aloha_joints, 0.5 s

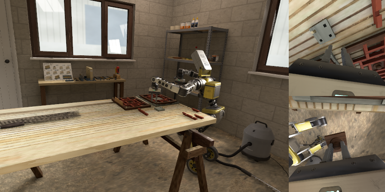R joints 100 8 -79 106 -77 99 10, 311 40 877, 0 0 -100, 100 0 0, 24. L joints 98 108 -85 102 -89 103 119, 254 561 834, 0 -1 -100, 82 58 0, 30. Torso joints 231. Base. Camera -820 1855 1312, 66 -71 -25, -72 -69 6
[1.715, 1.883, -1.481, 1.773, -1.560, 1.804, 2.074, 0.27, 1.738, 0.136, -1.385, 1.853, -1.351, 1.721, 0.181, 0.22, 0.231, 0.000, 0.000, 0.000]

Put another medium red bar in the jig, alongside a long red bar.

[1.695, 1.806, -1.466, 1.271, -1.665, 1.779, 2.088, 0.27, 1.737, 0.136, -1.386, 1.853, -1.352, 1.721, 0.181, 0.00, 0.232, 0.000, 0.000, 0.000]
